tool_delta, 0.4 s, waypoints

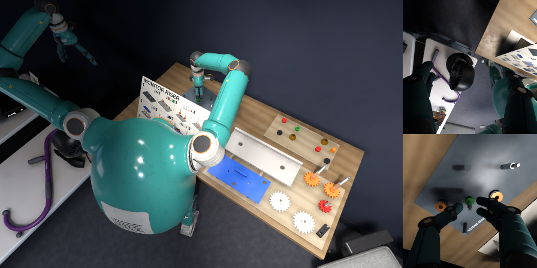R -39 968 884, 1 100 -1, 2 -1 -100, 24, tips 0 -21 145, 12 19 146, -12 20 146. L -556 661 815, 0 100 -1, 97 -1 -25, 126, tips 0 75 145, 12 -74 147, -12 -74 147. Base. Camera 1876, -2 84 54, 100 3 0

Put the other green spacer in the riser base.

R642563473501500552501t500501500i500499500m500500500 L500500499 B500500500
